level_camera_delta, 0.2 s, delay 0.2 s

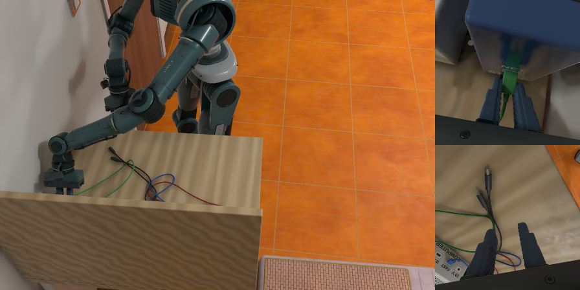R -347 1236 1117, 3 93 -36, 50 30 81, 29. L -511 1299 832, -5 83 -55, -100 0 9, 16. Base. Camera 2162, -2 77 64, 100 2 0

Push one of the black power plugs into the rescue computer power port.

R500500500 L501502502501500499512 B500500500
